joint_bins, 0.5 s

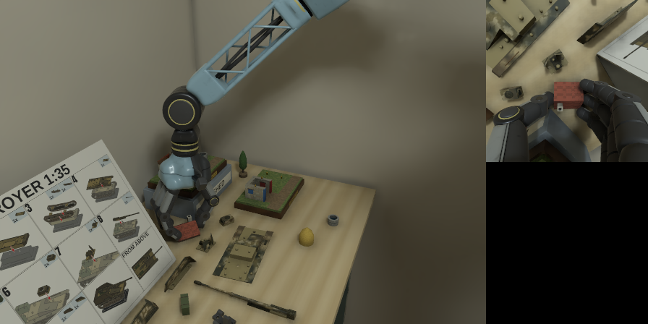R joints -30 94 45 62 -60 46 -27, 507 652 30, -10 7 -99, -29 95 10, 49, tips 0 -34 175, 30 31 177, 0 38 178, -30 31 177. Torso joints 820. Camera -302 631 610, 88 -13 -47, -15 -99 -1

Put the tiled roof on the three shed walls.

130 120 128 137 130 129 131 59 128 120 131 128 130 129 128 131 129 128 130 129 128
